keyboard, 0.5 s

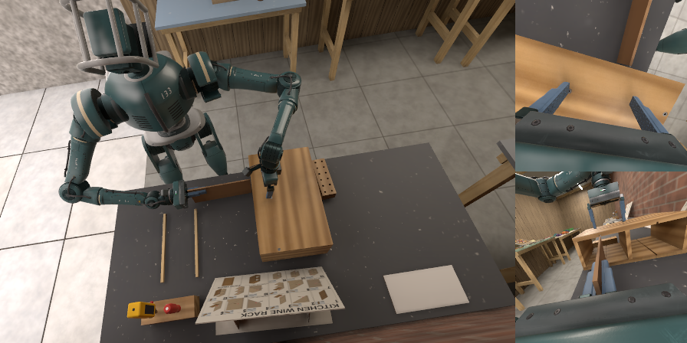R -308 986 462, 98 2 18, 18 0 -98, 5. L -43 934 463, -14 99 -2, -16 0 99, 110. Base. Camera 1105, -7 87 48, 100 8 0

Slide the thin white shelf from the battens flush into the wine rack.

R> a11 r8 s25 i1 q7 j3 x4
